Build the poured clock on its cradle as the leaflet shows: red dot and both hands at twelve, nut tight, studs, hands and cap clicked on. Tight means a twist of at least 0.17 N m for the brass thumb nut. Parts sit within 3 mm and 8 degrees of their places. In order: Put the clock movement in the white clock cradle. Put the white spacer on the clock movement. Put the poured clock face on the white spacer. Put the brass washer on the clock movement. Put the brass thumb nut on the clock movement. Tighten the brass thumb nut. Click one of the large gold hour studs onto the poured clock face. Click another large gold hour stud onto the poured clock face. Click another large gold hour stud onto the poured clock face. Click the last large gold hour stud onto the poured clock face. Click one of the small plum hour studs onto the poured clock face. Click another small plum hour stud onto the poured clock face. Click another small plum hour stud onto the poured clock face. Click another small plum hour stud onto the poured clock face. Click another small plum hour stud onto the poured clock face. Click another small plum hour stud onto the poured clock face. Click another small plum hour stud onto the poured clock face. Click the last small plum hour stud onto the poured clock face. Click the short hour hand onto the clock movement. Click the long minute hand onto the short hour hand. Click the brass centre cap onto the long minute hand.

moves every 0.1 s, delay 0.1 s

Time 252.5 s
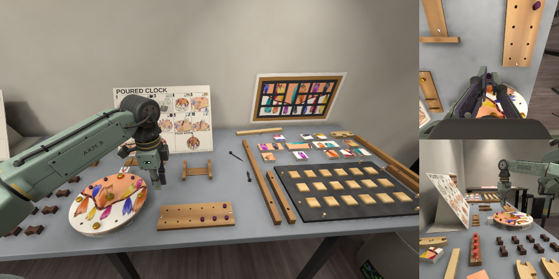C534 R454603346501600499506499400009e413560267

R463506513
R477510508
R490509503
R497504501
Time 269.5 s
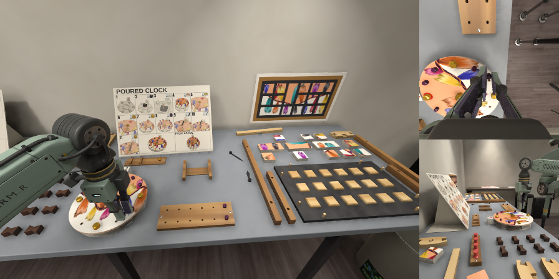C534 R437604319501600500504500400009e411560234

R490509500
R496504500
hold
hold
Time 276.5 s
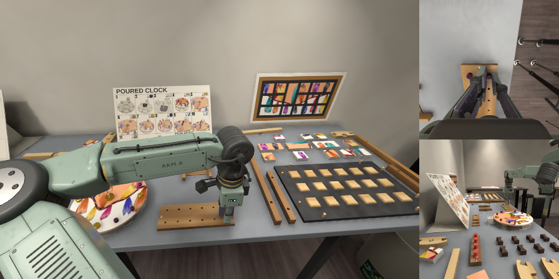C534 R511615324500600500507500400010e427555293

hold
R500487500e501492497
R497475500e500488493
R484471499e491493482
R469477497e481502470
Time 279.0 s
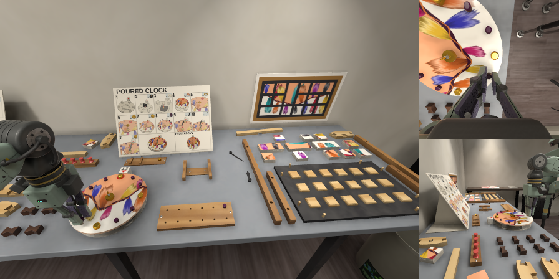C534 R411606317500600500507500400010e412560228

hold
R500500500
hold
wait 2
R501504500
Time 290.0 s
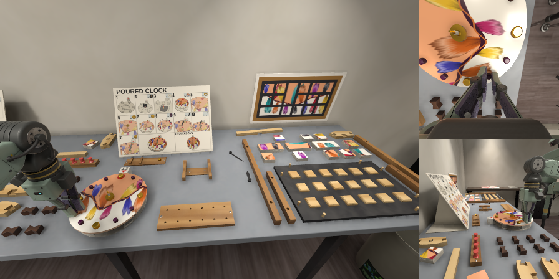C534 R401609326499600501505501400009e409566237

R500507500
R500504500
R500501500
R500498500
hold
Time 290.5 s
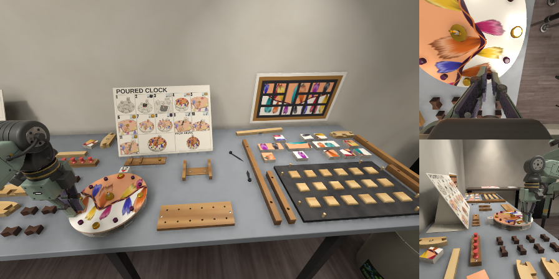C534 R401609325500600500505500400009e410566237

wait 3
R500499500
hold
hold
R500500500
R500501500500500500511
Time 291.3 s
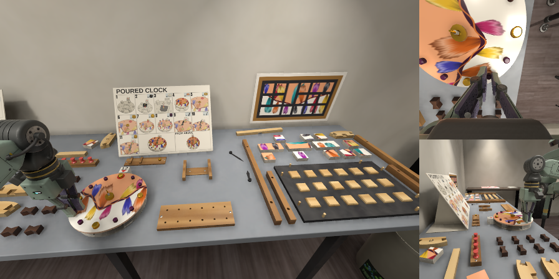C534 R401608325500600500505500400009e410565237

Re501496498
hold
hold
hold
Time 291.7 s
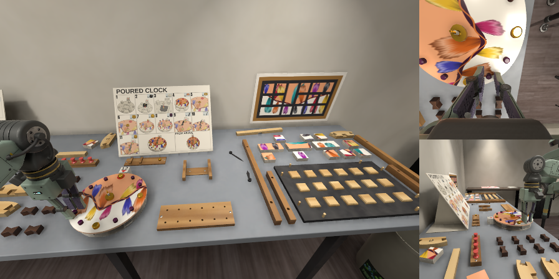C534 R401609325500600500505500400020e410564237

hold
R505489501500498500500
R512478503500496500500
R526472508500492500500
R540475512500488500500e504481512
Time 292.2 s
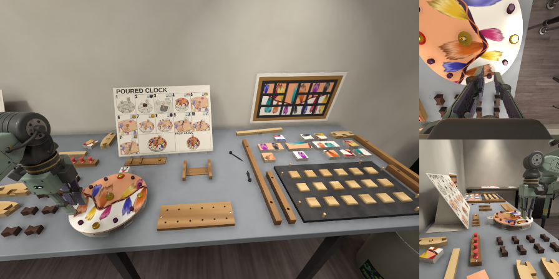C534 R407601327500600500511500401020e411561239

R548483515500485500500e505479515
R552491515500483500500e505482517
R553498516500483499500e504486519
R554501516500483499500e504488522
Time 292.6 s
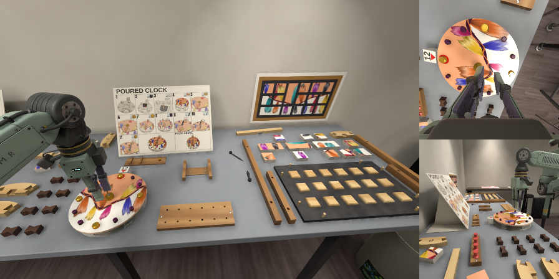C534 R428597333499600500533500406020e413553245

R553502516500483499500e505487524
R553504515500483500500e507486526
R552504515500483500500
R554504516500483499500e505500535
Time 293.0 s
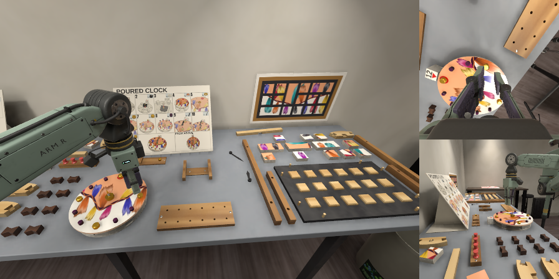C534 R447598338499600500552500415020e415549253

R553503516500483499500e506502537
R553504516501483499500e508504540
R553504516501483500500e511503541
R553504516500483500500e514502542
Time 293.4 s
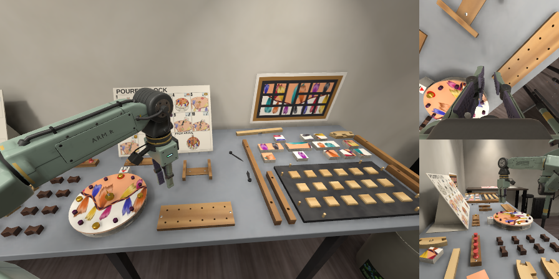C534 R472600345499600500573501432020e419549273

R553504516500483499500e517506545
R554503515500483499500e520504544
R554504515501483499500e525499542
R552504516501483500500e526504542
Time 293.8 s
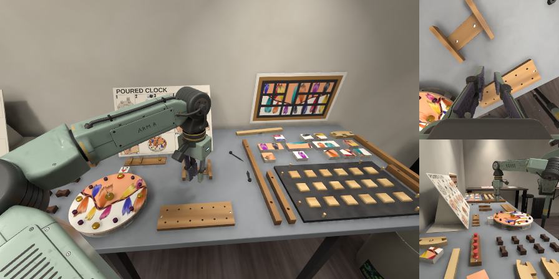C534 R494601352500600500588500452020e428549291

R553503516501483500500e530505542
R553504516500483500500e534498538
R552504515500484499500e535502536
R553503515501483499500e537508537
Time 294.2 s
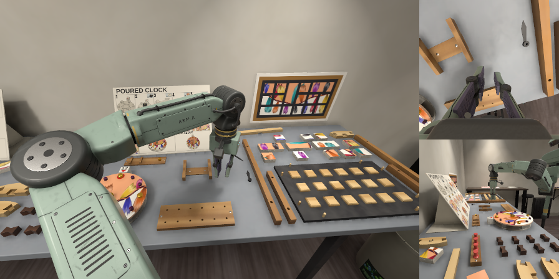C534 R516603358499600499597500474020e442549308

R553505515501483500500
R550506515501484500500
R535512510501489499500
R518517505501494499500
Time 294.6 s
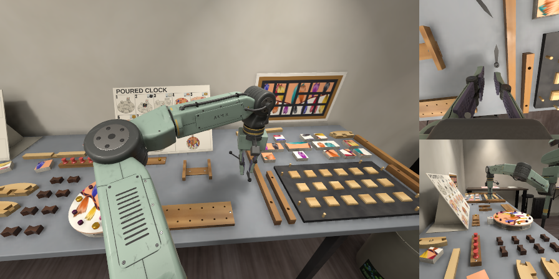C534 R536606363499600500600501495020e457552320

R505514502
hold
R500501500
hold
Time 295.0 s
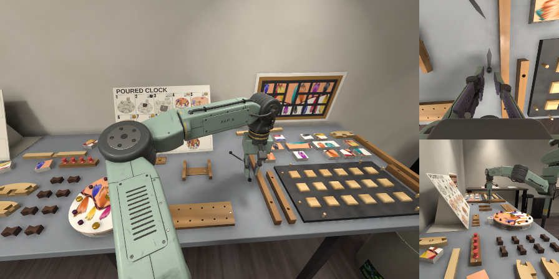C534 R537609364500600500600500497020e458554321

hold
hold
hold
R500510500e500502501
R500520500e499506502
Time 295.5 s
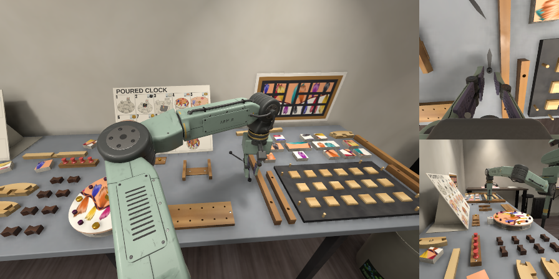C534 R537609364500600500600500497020e458554321

R500522500e499508502
R500516500
R500509500
hold
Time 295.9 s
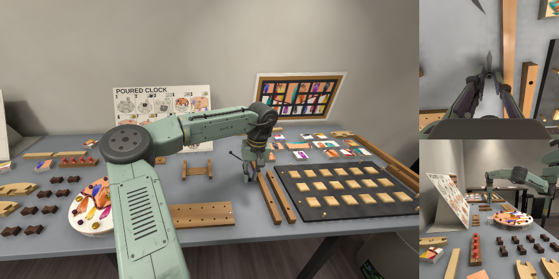C534 R537617364500600500600500497020e457557322

hold
R500500500500500500480
hold
hold
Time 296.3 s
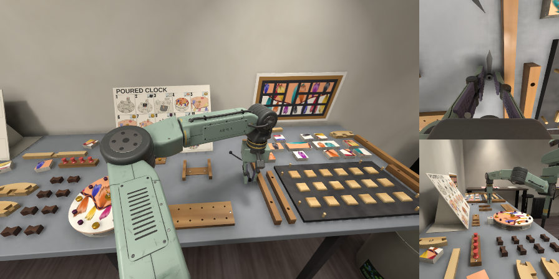C534 R537618364500600500600500497016e457557322

hold
hold
hold
hold
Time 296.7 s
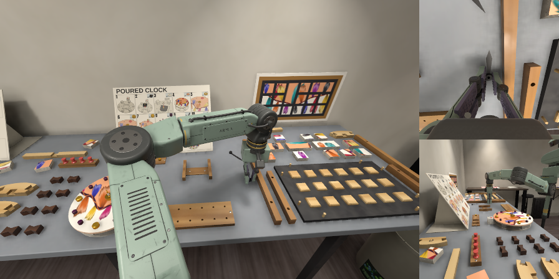C534 R537618364500600500600500497012e457557322

hold
hold
hold
R500486500
R500471500
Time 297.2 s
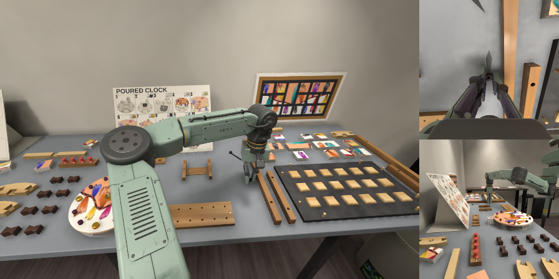C534 R537617364500600500600500497011e457556321

R500456500e505479495
R497451499e504476493
R483457496e492480487
R466472492499499500500e476489480
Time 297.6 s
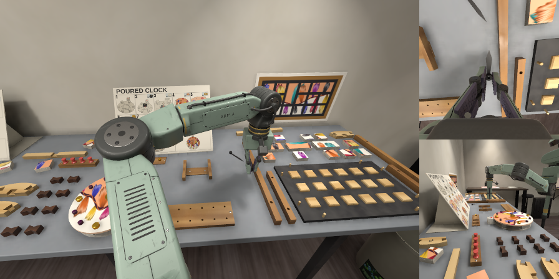C534 R536600364500600501600500497011e457548318

R452487490e465497475
R447495488500499500500e461501471
R445500487500498500500e461504469
R444500487e462506467
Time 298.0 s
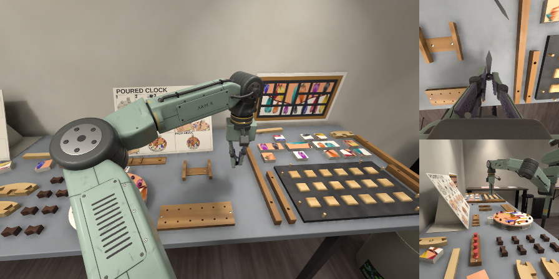C534 R520594360500600501600500498011e445547310

R444500488499499501500e466507467
R444501488499499501500e468507465
R446501488499498500500e472507465
R444500487
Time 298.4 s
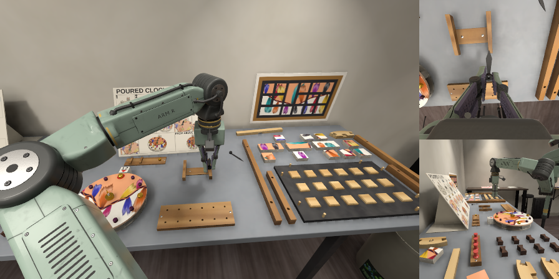C534 R494594354500600501600500500011e427551291

R444500487
R445500487500499501500e479508463
R445500487499498501500e482507464
R445500488e485507466
